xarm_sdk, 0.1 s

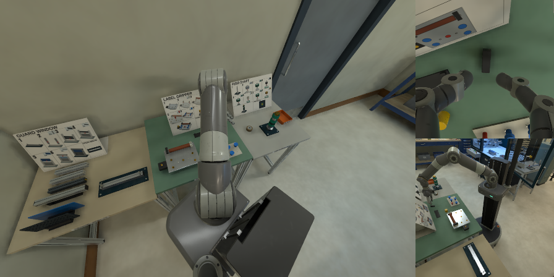R 483 -499 84, 0 0 -100, -71 -70 0, 31, tips 0 -29 176, 30 122 159, 0 26 178, -30 125 157. Base. Head -45 53. Camera -8 103 884, 42 -43 -80, -71 -70 0
arm.set_servo_cartesian([483.3, -499.0, 83.9, -179.9, 0.2, -45.6])
arm.set_gripper_position(176)
arm.move_thumb(0.0, -28.6, 175.8)
arm.move_index(30.3, 122.2, 159.2)
arm.move_middle(0.0, 26.2, 178.0)
arm.move_ring(-30.3, 124.7, 157.0)
base.move(0.0, 0.0, 0.0)
head.move(-45.4, 53.0)

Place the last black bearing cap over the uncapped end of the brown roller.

arm.set_servo_cartesian([482.6, -502.7, 77.7, -180.1, -0.2, -45.5])
arm.set_gripper_position(175)
arm.move_thumb(0.0, -28.4, 175.8)
arm.move_index(30.3, 125.7, 155.8)
arm.move_middle(0.0, 26.6, 178.1)
arm.move_ring(-30.3, 124.7, 157.3)
